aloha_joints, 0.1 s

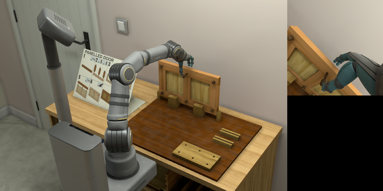R joints -34 27 -44 78 28 37 -14, 632 38 262, 14 0 -99, 99 -1 14, 67, tips 12 -1 104, 20 79 106, 5 79 105. Torso joints 573. Base. Camera -887 -927 1269, 65 53 -54, 60 -80 -6
[-0.602, 0.476, -0.761, 1.365, 0.497, 0.650, -0.238, 0.83, 0.012, -0.001, 0.104, 0.020, 0.079, 0.106, 0.005, 0.079, 0.105, 0.573, 0.000, 0.000, 0.000]

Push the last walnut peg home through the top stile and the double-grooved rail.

[-0.591, 0.482, -0.737, 1.416, 0.517, 0.591, -0.265, 0.79, 0.012, 0.002, 0.104, 0.020, 0.077, 0.106, 0.005, 0.076, 0.105, 0.573, 0.000, 0.000, 0.000]
